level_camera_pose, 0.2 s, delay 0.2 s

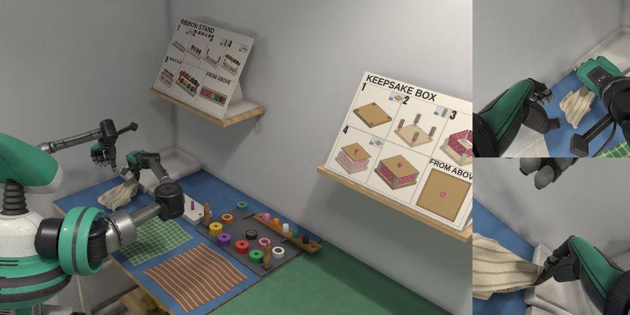R -410 1067 1872, -10 90 43, -60 -40 70, 0, tips 14 42 124, 22 49 125, 4 51 125, -12 47 122, -27 49 109. L -472 965 1740, 6 100 5, 58 0 -81, 41, tips 15 -19 125, 21 -75 126, 4 -75 125, -13 -75 122, -27 -77 109. Base. Camera 1165, 0 47 88, 100 -1 0
R397767718490590543440460570000t500500500i500500500m500500500r500500500l500500500 L382741685506600505558500419041t500500500i500500500m500500500r500500500l500500500 B500500500

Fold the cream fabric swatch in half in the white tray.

R394767718489590543440459569000t505532483i497482490m501491495l500501500 B503492497
